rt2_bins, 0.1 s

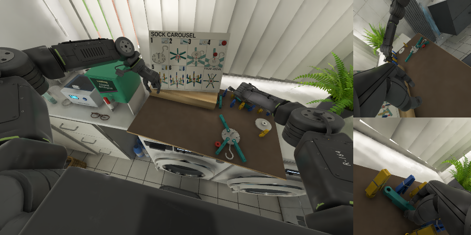R 706 -284 27, 10 -11 -99, 66 -73 15, 2, tips 13 29 104, 13 50 105, 6 37 56, -8 34 50, -18 33 46. L 523 218 184, 0 -1 -100, -1 100 -1, 14, tips 12 -21 104, 12 -58 105, 6 -36 62, -8 -34 55, -18 -33 50. Base. Head 13 54. Camera 126 17 573, 57 13 -81, 22 -98 0

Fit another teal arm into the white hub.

0 128 128 129 128 128 128 254 128 128 128 128 128 128 128 128 128 128 128 128 128 128 128 128 128 128 128 128 128 213 128 128 128 128 128 128 128 128 128 128 128 128 128 128 128 128 128 128 128 128
